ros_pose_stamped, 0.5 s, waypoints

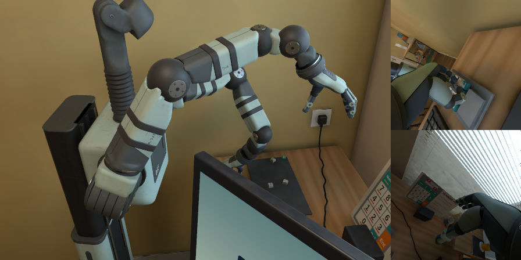R 562 15 564, 0 0 -100, 100 0 0, 81, tips 13 -10 103, 18 89 104, 3 90 105, -11 90 102. L 302 340 47, 2 1 -100, 100 -8 2, 6, tips 15 -25 90, 15 -51 91, 6 -38 53, -8 -36 47. Base. Camera 402 -822 1065, -16 81 -56, 99 16 -6
right_pose: {position: {x: 0.5622, y: 0.0151, z: 0.5645}, orientation: {x: 0.707, y: 0.707, z: -0.002, w: 0.000}}
right_gripper: {position: 0.0806}
right_thumb: {thumb_x: 0.0125, thumb_y: -0.0103, thumb_z: 0.1033}
right_index: {index_x: 0.0178, index_y: 0.0890, index_z: 0.1043}
right_middle: {middle_x: 0.0033, middle_y: 0.0896, middle_z: 0.1053}
right_ring: {ring_x: -0.0106, ring_y: 0.0899, ring_z: 0.1022}
left_pose: {position: {x: 0.3022, y: 0.3404, z: 0.0472}, orientation: {x: 0.733, y: 0.680, z: 0.013, w: 0.002}}
left_gripper: {position: 0.0064}
left_thumb: {thumb_x: 0.0147, thumb_y: -0.0254, thumb_z: 0.0903}
left_index: {index_x: 0.0155, index_y: -0.0512, index_z: 0.0914}
left_middle: {middle_x: 0.0055, middle_y: -0.0375, middle_z: 0.0531}
left_ring: {ring_x: -0.0083, ring_y: -0.0359, ring_z: 0.0474}
base: {forward: 0.0000, left: 0.0000, turn_left: 0.000}

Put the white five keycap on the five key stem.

left_pose: {position: {x: 0.2671, y: 0.3152, z: 0.0403}, orientation: {x: 0.615, y: 0.788, z: 0.006, w: 0.002}}
left_gripper: {position: 0.0000}
left_thumb: {thumb_x: 0.0155, thumb_y: -0.0322, thumb_z: 0.0873}
left_index: {index_x: 0.0158, index_y: -0.0460, index_z: 0.0888}
left_middle: {middle_x: 0.0055, middle_y: -0.0370, middle_z: 0.0537}
left_ring: {ring_x: -0.0083, ring_y: -0.0355, ring_z: 0.0477}
